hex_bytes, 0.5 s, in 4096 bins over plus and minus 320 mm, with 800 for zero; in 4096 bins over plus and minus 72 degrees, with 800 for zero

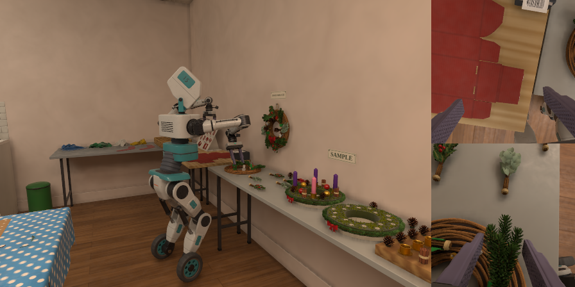R 172 445 2044, 22 87 -45, -91 1 -42, 63. L -59 218 2462, 0 100 0, 64 0 -77, 128. Base. Camera 535, 0 14 99, 100 2 0

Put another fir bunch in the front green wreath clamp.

7B87FF9247EB80381A6E7800800800800800800000800800800
